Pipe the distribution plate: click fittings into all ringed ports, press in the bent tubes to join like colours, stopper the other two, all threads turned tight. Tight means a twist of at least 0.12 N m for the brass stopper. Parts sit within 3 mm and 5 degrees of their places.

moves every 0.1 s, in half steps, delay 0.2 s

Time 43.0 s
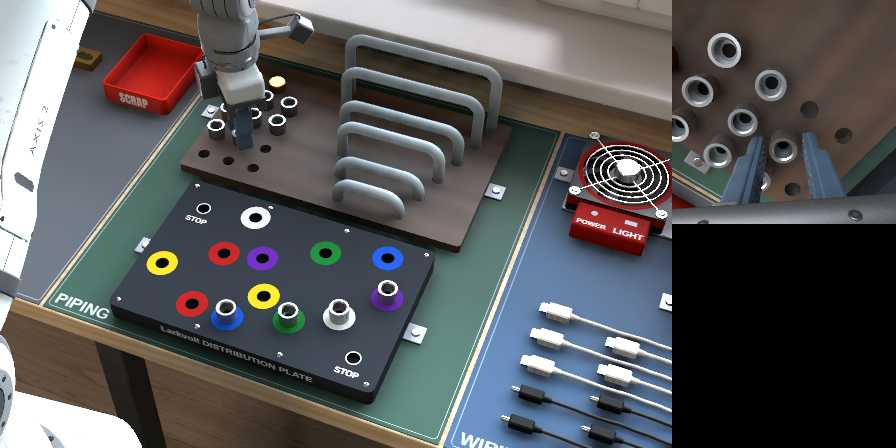C548 R462736498500600500536500407030e445610435

R500500500500500500470
hold
hold
hold
hold
hold
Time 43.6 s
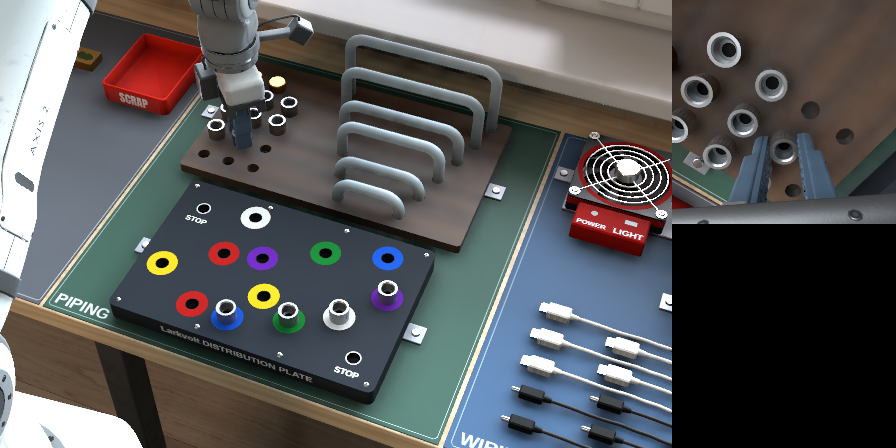C548 R462736498500600500536500407021e445611435

R500496500
R500482500
R501468496
R498466476
R494476454
R490486425
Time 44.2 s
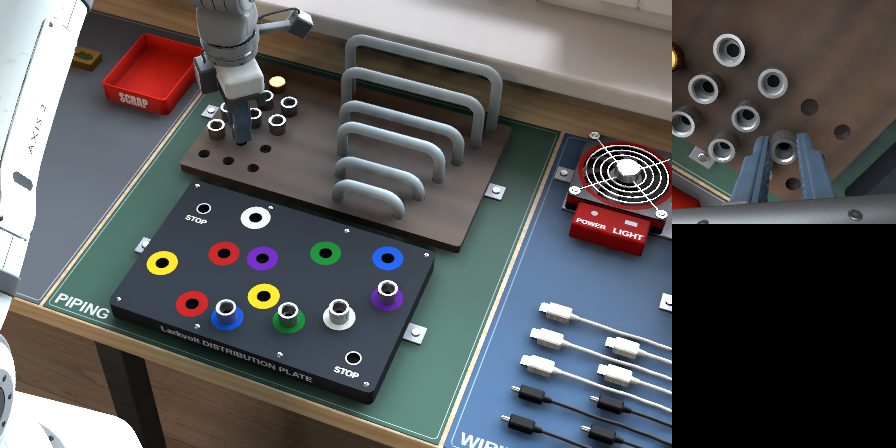C548 R462732498500600500536500407021e444606433

R488494401
R487498390
R486500389
R486500389
R489498389
